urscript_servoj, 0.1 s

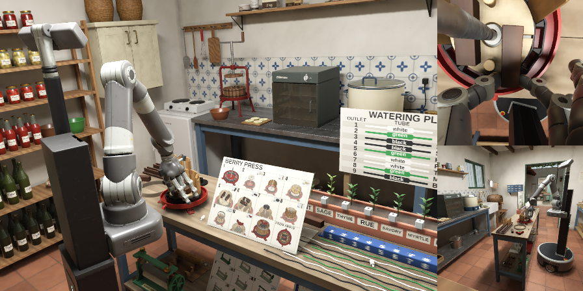R joints -56 16 -16 131 -7 30 109, 395 267 88, 15 4 -99, 24 -97 0, 21, tips 0 -23 175, 30 97 176, 0 21 177, -30 106 172. Torso joints 718. Base. Camera -309 -1169 799, 53 79 -30, 82 -57 -8
servoj([-0.9692, 0.2722, -0.2738, 2.2904, -0.1149, 0.5192, 1.8946])
rq_move(220)
set_thumb([0.000, -0.023, 0.175])
set_index([0.030, 0.097, 0.176])
set_middle([0.000, 0.021, 0.177])
set_ring([-0.030, 0.106, 0.172])
set_torso([0.718])
set_base([0.000, 0.000, 0.0000])

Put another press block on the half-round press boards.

servoj([-0.9680, 0.2728, -0.2730, 2.2897, -0.1139, 0.5202, 1.8927])
rq_move(242)
set_thumb([0.000, -0.021, 0.174])
set_index([0.030, 0.096, 0.176])
set_middle([0.000, 0.016, 0.176])
set_ring([-0.030, 0.108, 0.171])
set_base([0.000, 0.000, -0.0001])
